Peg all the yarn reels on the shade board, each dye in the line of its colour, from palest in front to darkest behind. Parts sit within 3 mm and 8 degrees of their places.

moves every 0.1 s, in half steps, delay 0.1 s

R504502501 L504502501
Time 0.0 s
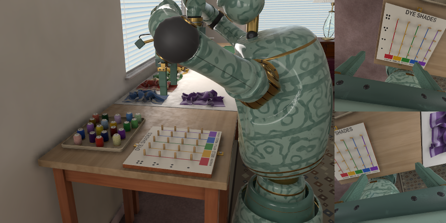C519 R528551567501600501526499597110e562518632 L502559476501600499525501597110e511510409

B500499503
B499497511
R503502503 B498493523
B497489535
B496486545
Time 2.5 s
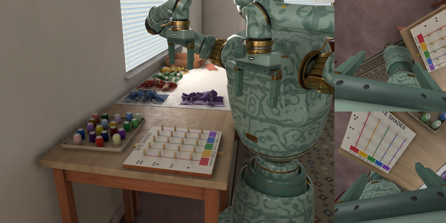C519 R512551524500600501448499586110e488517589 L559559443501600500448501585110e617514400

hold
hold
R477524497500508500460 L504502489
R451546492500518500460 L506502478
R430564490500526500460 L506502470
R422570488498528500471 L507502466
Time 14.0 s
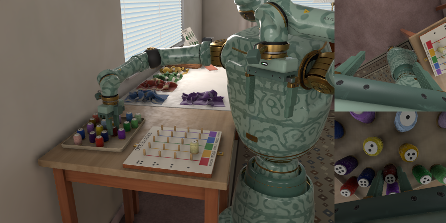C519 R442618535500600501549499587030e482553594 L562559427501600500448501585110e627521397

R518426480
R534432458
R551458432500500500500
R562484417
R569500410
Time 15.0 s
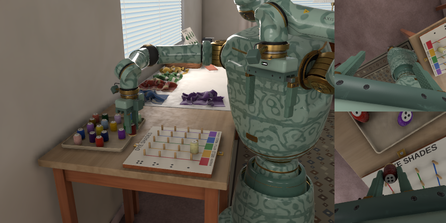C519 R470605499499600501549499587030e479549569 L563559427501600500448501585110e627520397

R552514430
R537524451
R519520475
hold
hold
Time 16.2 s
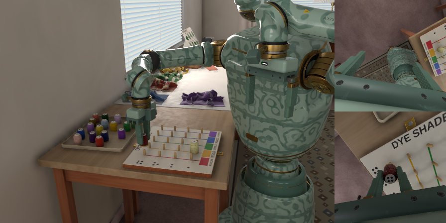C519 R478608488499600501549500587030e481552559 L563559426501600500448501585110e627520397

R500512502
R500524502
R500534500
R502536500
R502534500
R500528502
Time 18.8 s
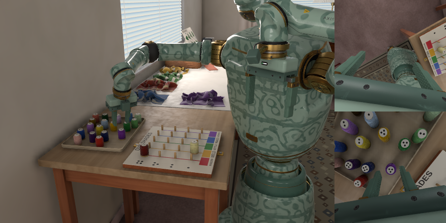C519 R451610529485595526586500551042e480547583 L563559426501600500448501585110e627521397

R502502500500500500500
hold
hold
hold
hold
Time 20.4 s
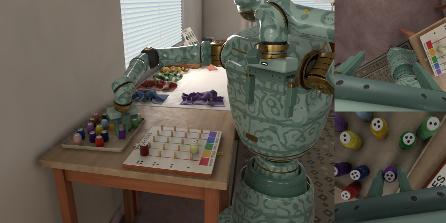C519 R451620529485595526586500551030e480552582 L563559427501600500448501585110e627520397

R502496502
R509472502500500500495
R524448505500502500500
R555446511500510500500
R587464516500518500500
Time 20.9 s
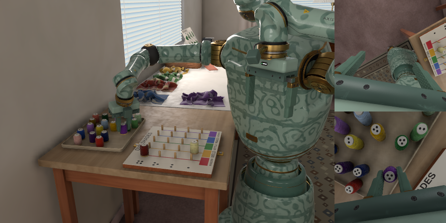C519 R457612530485595526588500548030e480548585 L563559426501600500448501585110e627520397

R606478518500526500500e505496525
R610488519502532498500e504506520
R611496521502536498500
R613498521502536498500
R615500521500536498500
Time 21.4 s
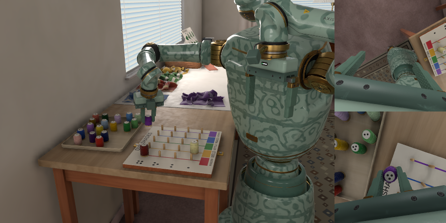C519 R484608535492595529597501523030e481549591 L563559427501600500448501585110e627520397

R610500519500534498500
R594502517500530498500
R574502513502522498500
R544502507502512498500
hold
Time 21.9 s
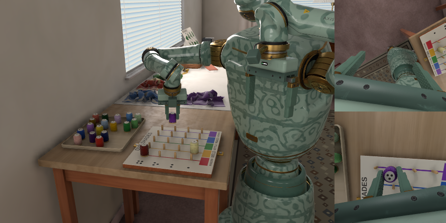C519 R505607539499595530600500501030e481554590 L563559427501600500448501585110e627520397

R502502502500502500500
hold
hold
R502514500
R504526499
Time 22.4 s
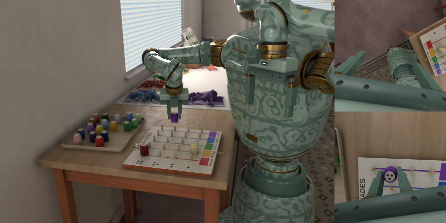C519 R506608539500595530600500500030e482555590 L563559427501600500448501585110e627520397

R504536499
R502536498500500500500
R500534500
R500528500
R500518500
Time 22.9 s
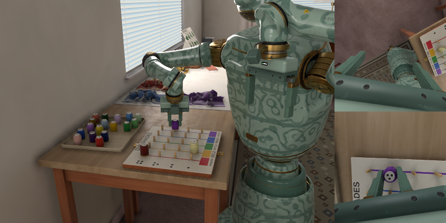C519 R506617539500595531600500500030e482560590 L563559427501600500448501585110e627520397

R500510500500500500513
hold
hold
hold
R502496500
R502472500
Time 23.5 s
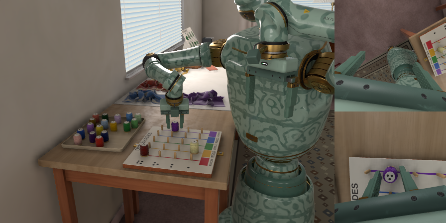C519 R506617539500595531600500500043e482560590 L563559427501600500448501585110e627520397

R498448502
R480442510
R457450519
R432470527494500499500
R417490532490500500500
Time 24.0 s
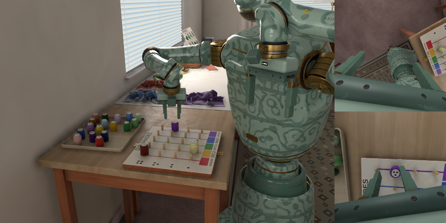C519 R500605541500595530600500500043e483551597 L563559427501600500448501585110e627520397

R410502538484500501500
R409504536482500502500
R409502536480500502500
R409502536480498502500
R409504536480498502500
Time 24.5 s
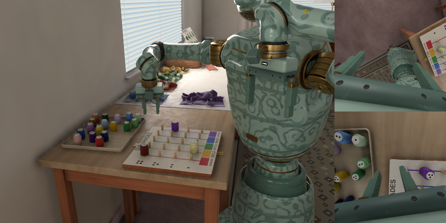C519 R477604550500599515600500500043e491550614 L563559426501600500448501585110e627520397

R417510532482500502500
R443528520484500501500
R473542510488500501500
R494534501
hold
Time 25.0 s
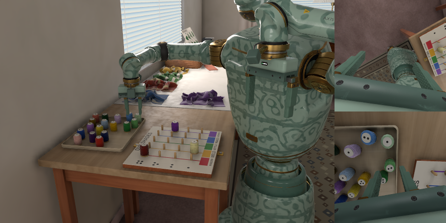C519 R462610555501600501600499501043e494552619 L563559427501600500448501585110e627520397

R502504500498500502500
hold
hold
R500524500
R500548498
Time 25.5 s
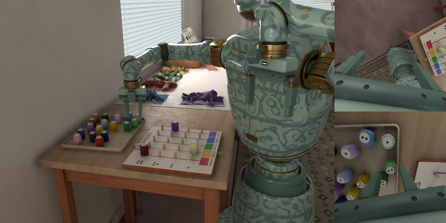C519 R462612555500600501600500500043e494553619 L563559427501600500448501585110e627520397

R502552498
R502540500500500500500
R500522502
hold
R500502500
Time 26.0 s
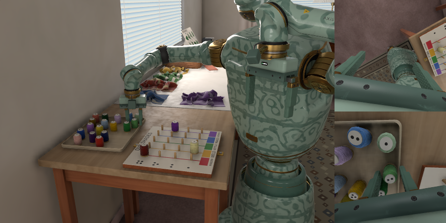C519 R462621555500600501600500501043e494556618 L563559427501600500448501585110e627520397

R502500500500500500483
hold
hold
hold
R500498500
R500480500500500500495
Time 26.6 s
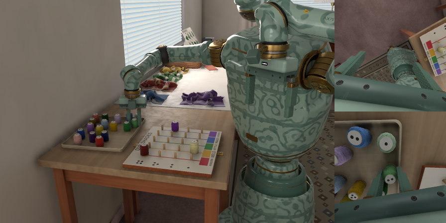C519 R462621555500600501600500501030e494555618 L563559427501600500448501585110e627520397

R503458497
R521444483
R541444463
R559460442500492500500
R571480432500484500500
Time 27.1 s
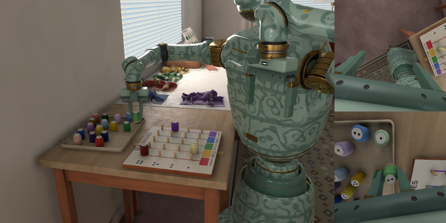C519 R467609550500600501600500501030e492552616 L563559427501600500448501585110e627520397

R578496426500478500500
R578502426500474498500
R578504426500472498500
R578502426500472498500
R576502426500472500500
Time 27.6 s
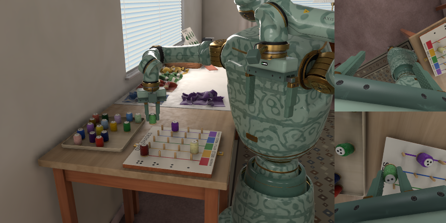C519 R487607531500600501597500523030e484554600 L563559427501600500448501585110e627520397

R578502426500474500500
R578502426500474498500
R576502426498472498500
R564504437498476500500
R549506453500484500500
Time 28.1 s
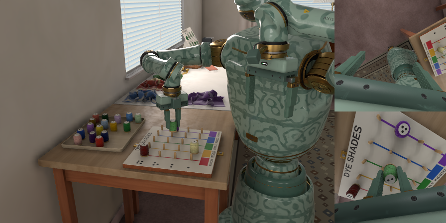C519 R507607512499600501589500546030e480556576 L563559426501600500448501585110e627520397

R529506473500492498500
hold
hold
hold
R500512500
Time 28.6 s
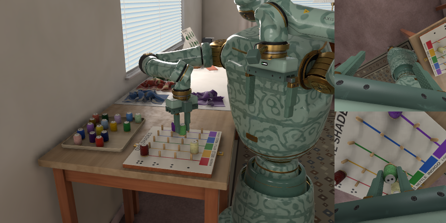C519 R512608508500600501586500550030e480557572 L563559427501600500448501585110e627520397

R500526500
R500534500
R500536502
R500534500
R500528500
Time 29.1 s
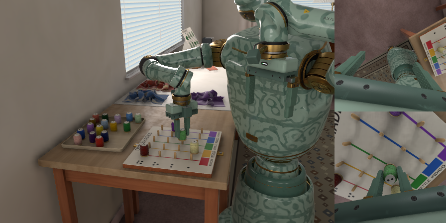C519 R512615508500600501586499550030e480561572 L563559426501600500448501585110e627520397

R500518500
R502508502500500500512
R502504502
hold
R500502500
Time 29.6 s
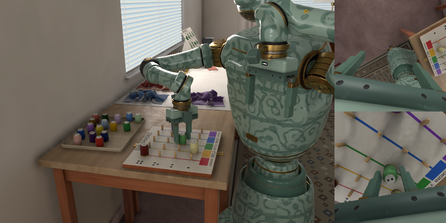C519 R512618508500600501586499550042e481562572 L563559427501600500448501585110e627520397

R500496500
R500470500
R497442505
R474436520
R449448538e498462556
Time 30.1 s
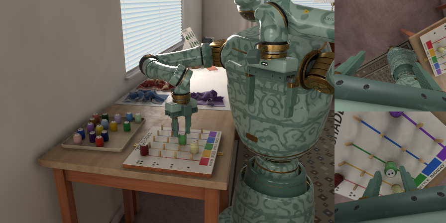C519 R508607510500600501586500550042e480556574 L563559426501600500448501585110e627520397

R426474555500496500500e505474579
R413492562500492500500
R407500565500488502500
R408502567502486502500
R406502565500486502500
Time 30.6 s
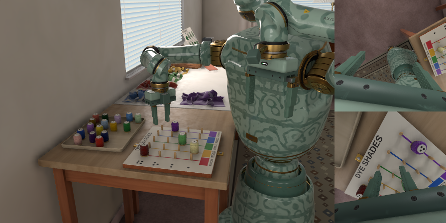C519 R488605524500600501582500557042e483551596 L563559427501600500448501585110e627521397

R407502565500488500500
R406502567500486500500
R408502567500486502500
R407502565500486502500
R412506560500486502500
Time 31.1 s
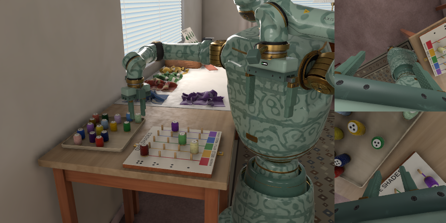C519 R463605541500600500575500566042e488549609 L563559427501600500448501585110e627521397

R437526542500488502500
R468542521502492502500
R491534506
R500516500500498502500
hold
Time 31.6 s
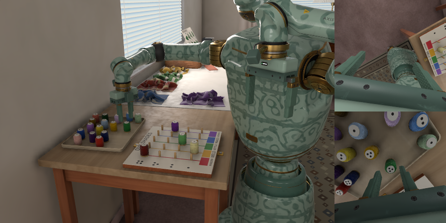C519 R454611547500600501570499571042e488550610 L563559426501600500448501585110e627521397

hold
hold
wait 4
R502526500
R502548500500500498500
R500552500
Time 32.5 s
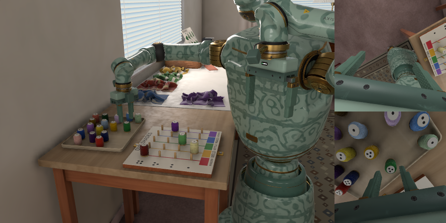C519 R455614547500600501570500571042e488552609 L563559427501600500448501585110e627521397

R500538500
R500522500
hold
hold
R502502500500500500483
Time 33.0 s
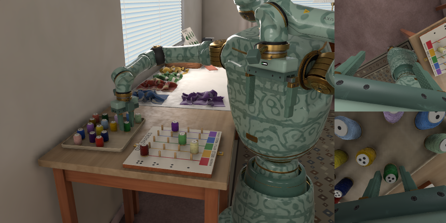C519 R454621547500600501570499571042e488554609 L563559427501600500448501585110e627521397

hold
hold
hold
R502496500
R507472496500500500494
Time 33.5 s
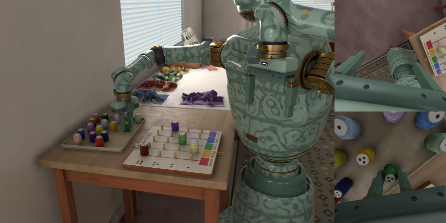C519 R455620546500600501570499571030e488554609 L563559427501600500448501585110e627521397

R519448486
R547448463
R571462442
R585478431500500500500
R589486428
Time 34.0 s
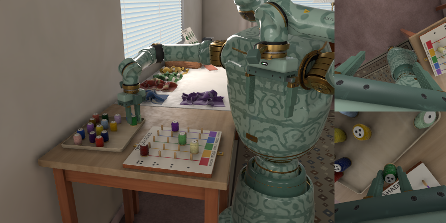C519 R468610536500600501570500571030e486551605 L563559426501600500448501585110e627521397

R591494427
R590498426
R590500426
R589498428
R575500441
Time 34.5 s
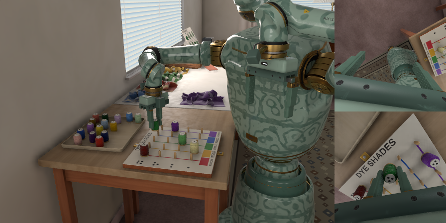C519 R493608515499600501570500571030e481553588 L563559426501600500448501585110e627521397

R558500455
R533502474
hold
R502502500
hold
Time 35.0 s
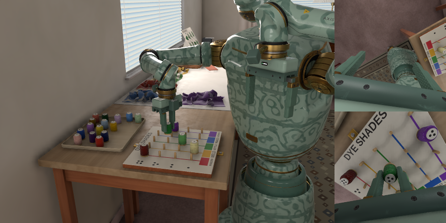C519 R499608511500600501570500571030e480554580 L563559427501600500448501585110e627521397

R500504500
R500514500
R500524500
R500532500
R502536500
R502534500
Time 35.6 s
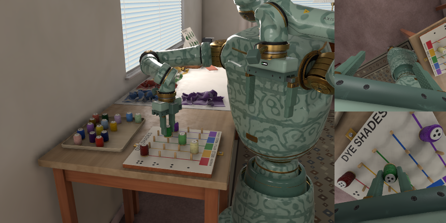C519 R499613511500600501570499571030e480557580 L563559426501600500448501585110e627521397

R500528500
R500518500
R500510500500500500512
hold
hold
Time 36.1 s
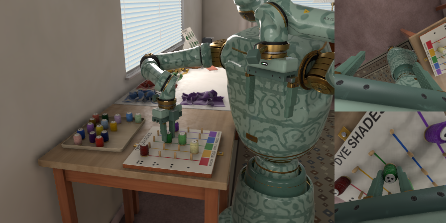C519 R499618511500600501570499571042e480559580 L563559427501600500448501585110e627521397

hold
R502496502
R502470502
R497442505
R473436518
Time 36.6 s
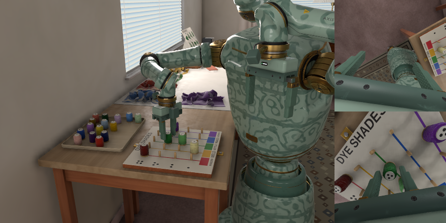C519 R499612511500600501570500571042e480556580 L563559426501600500448501585110e627521397

R446448536
R421472554
R411492560
R405502563
R403502564
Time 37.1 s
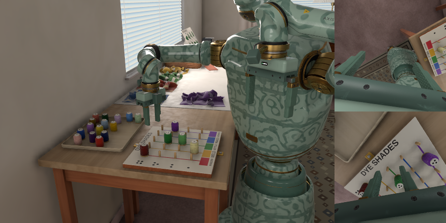C519 R479605523500600501570499571042e482549595 L563559427501600500448501585110e627521397

R403502564
R403502564
R405502563
R407502563
R405502563
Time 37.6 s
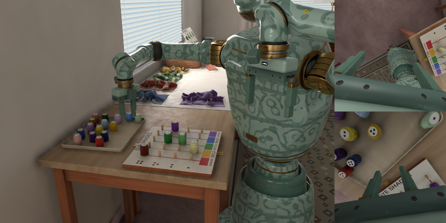C519 R454605540501600501570499571042e485548604 L563559427501600500448501585110e627521397

R410506558
R435526540
R468544521
R491536506
hold
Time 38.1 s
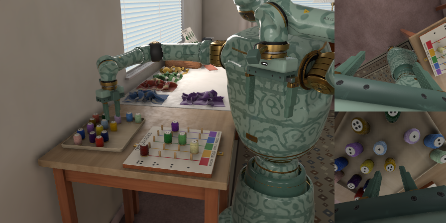C519 R440611549501600501570499571042e485550603 L563559427501600500448501585110e627521397

hold
hold
R502526500
R502548500
R500552500
